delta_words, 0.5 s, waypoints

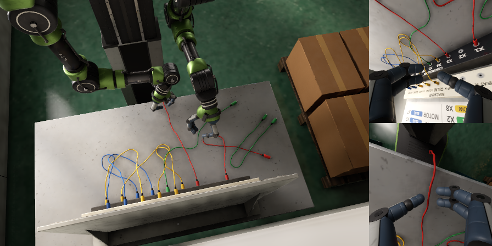R -94 1281 613, 9 100 0, 80 -7 59, 20, tips 0 -19 129, 12 18 131, -12 18 130. L 60 1090 392, -29 84 -45, 83 -1 -56, 24, tips 0 21 129, 12 -20 131, -12 -20 130. Base. Camera 2153, 0 93 38, 100 0 0

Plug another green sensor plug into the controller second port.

R down 20 ccw 9 tipleft 5 close 1t500500500i500500500m500500500 L right 0 close 1t500500501i500500500m500499500 B500500500
